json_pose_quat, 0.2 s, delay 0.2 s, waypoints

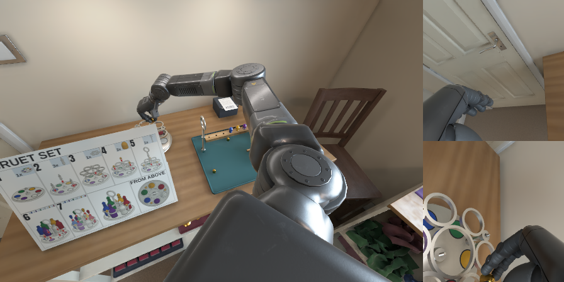R 613 -384 114, 15 -25 -96, 84 54 -1, 6, tips 15 36 125, 24 56 126, 6 58 126, -10 43 56, -22 42 51. L 567 210 458, 0 0 -100, -100 0 0, 96, tips 15 12 123, 21 -106 124, 4 -106 125, -13 -107 122, -28 -104 102. Base. Head -54 46. Camera 54 -66 603, 39 -56 -73, -81 -59 2
{"right": {"position": [0.613, -0.384, 0.114], "rotation": [0.127, 0.476, 0.867, -0.074], "gripper": 0.006, "thumb": [0.015, 0.036, 0.125], "index": [0.024, 0.056, 0.126], "middle": [0.006, 0.058, 0.126], "ring": [-0.010, 0.043, 0.056], "little": [-0.022, 0.042, 0.051]}, "left": {"position": [0.567, 0.210, 0.458], "rotation": [0.001, 0.707, -0.707, -0.002], "gripper": 0.096, "thumb": [0.015, 0.012, 0.123], "index": [0.021, -0.106, 0.124], "middle": [0.004, -0.106, 0.125], "ring": [-0.013, -0.107, 0.122], "little": [-0.028, -0.104, 0.102]}, "base": [0.000, 0.000, 0.000], "head": [-0.943, 0.807]}

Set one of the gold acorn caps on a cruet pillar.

{"right": {"position": [0.675, -0.334, 0.106], "rotation": [0.131, 0.460, 0.876, -0.070], "gripper": 0.000, "thumb": [0.015, 0.048, 0.121], "index": [0.023, 0.051, 0.124], "middle": [0.006, 0.051, 0.123], "little": [-0.021, 0.042, 0.051]}, "left": {"rotation": [0.001, 0.707, -0.707, -0.001]}, "head": [-0.940, 0.807]}
